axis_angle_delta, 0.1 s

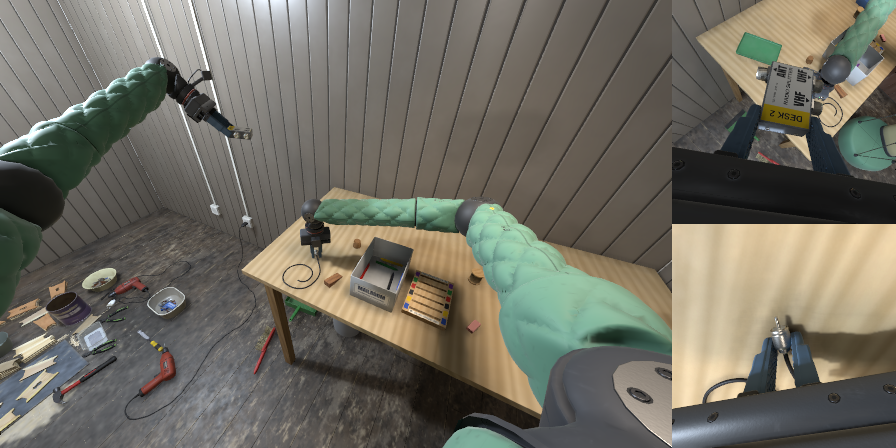R 819 -223 13, 0 0 -100, -24 -97 0, 17. L 1038 -13 460, -16 -65 -74, -97 24 0, 50. Camera 150 -36 687, 74 -30 -60, -37 -93 0

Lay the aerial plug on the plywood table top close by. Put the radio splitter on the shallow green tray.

right position: 0.0 0.0 0.0; rotation: -0.70 0.34 -0.63 0.1; gripper: 0.0
left position: 0.0 0.0 0.0; rotation: -0.97 0.22 -0.04 0.2; gripper: 4.0
